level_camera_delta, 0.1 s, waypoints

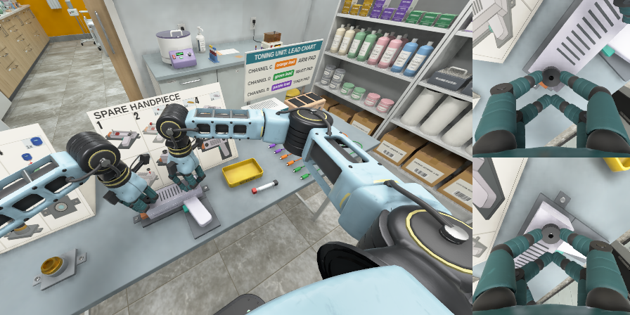R -151 455 325, -3 100 -8, 90 0 -44, 18, tips 18 -18 130, 19 17 131, -19 7 127, -19 -5 127. L -268 457 257, 3 100 7, 94 0 -35, 18, tips 18 17 131, 19 -17 131, -19 -6 127, -19 6 127. Base. Camera 534, 0 72 70, 100 0 0

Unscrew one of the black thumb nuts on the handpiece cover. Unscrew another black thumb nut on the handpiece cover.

R519501501511378501486t500512496i500479491m500492496r500508496 L519498504489378498486t500485494i500522491m500507496r500493496 B500500500
